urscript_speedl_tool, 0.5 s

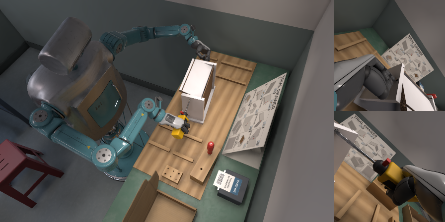R -28 989 481, 31 94 -13, 83 -34 -44, 0, tips 18 54 99, 24 49 111, 5 41 99. L 107 953 882, -3 15 -99, -88 -48 -4, 0, tips 21 -44 80, 17 -48 125, 6 -44 75. Base. Camera 1172, -9 85 52, 99 11 0

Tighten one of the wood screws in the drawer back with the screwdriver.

speedl(in_tool([0.005, -0.001, 0.001, 0.00, 0.00, 0.00]), a=5) # right
rq_move(255) # right
set_thumb([0.000, 0.000, 0.000]) # right
set_index([0.000, 0.000, 0.000]) # right
set_middle([0.000, 0.000, 0.000]) # right
speedl(in_tool([-0.001, 0.002, 0.008, 0.00, 0.00, 0.00]), a=5) # left
rq_move(255) # left
set_thumb([0.000, 0.000, 0.000]) # left
set_index([0.001, -0.003, -0.001]) # left
set_middle([0.000, 0.000, 0.000]) # left
set_base([0.000, 0.000, 0.000])
